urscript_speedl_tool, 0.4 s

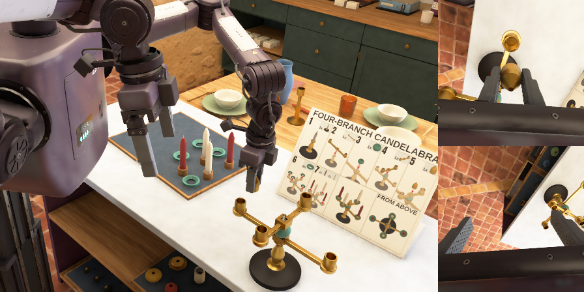R -72 371 590, 19 98 -3, 13 0 99, 110. L 126 648 885, -1 100 0, 49 1 87, 28. Base. Camera 866, 3 52 85, 100 -6 0

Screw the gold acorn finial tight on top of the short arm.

speedl(in_tool([-0.001, -0.002, 0.000, 0.00, 0.00, 0.00]), a=5) # right
rq_move(0) # right
speedl(in_tool([-0.202, -0.069, -0.020, -0.02, -0.01, -0.03]), a=5) # left
rq_move(255) # left
set_base([0.000, 0.000, 0.000])
